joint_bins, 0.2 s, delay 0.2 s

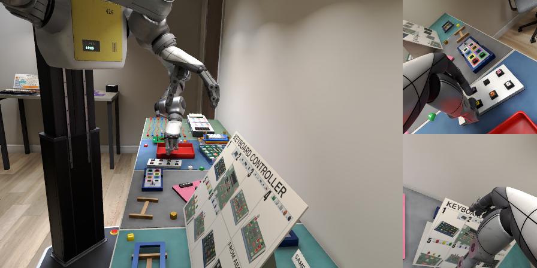R joints 84 58 -83 106 -119 51 -125, 623 -98 355, 5 3 -100, 91 41 6, 104, tips 9 -10 133, 25 112 135, 7 113 135, -11 113 131. L joints -1 59 -64 125 8 -32 21, 319 187 47, 3 -5 -100, -55 83 -5, 0, tips 18 -39 122, 19 -63 124, 7 -47 79, -11 -44 71. Torso joints 905. Base. Camera 1036 -698 480, -51 81 -28, 84 54 6

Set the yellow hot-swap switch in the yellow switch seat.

128 128 128 128 128 128 128 255 128 128 128 128 128 128 128 128 128 128 128 128 125 123 130 119 124 132 127 0 128 128 128 128 128 128 128 128 128 128 128 128 128 128 128 128
